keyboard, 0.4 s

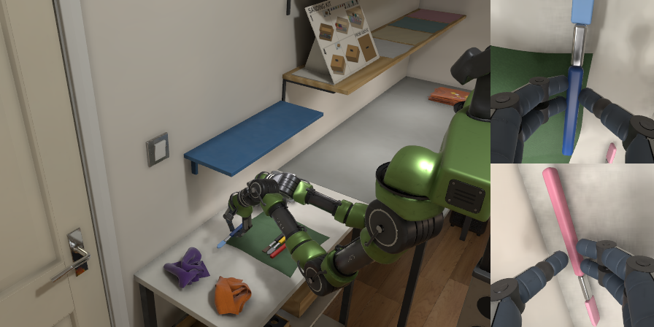R 40 1063 1582, -38 82 43, 54 57 -62, 9, tips 0 -13 145, 12 12 146, -12 15 148. L -21 1047 1354, -14 98 10, -82 -17 55, 9, tips 0 15 145, 12 -12 146, -12 -12 146. Camera 1093, 1 50 87, 100 -1 0

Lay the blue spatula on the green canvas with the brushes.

R> d5 s4 e1 x1 middle 0 -1 -1 L> d23 r5 s16 k1 e1 l2 x9
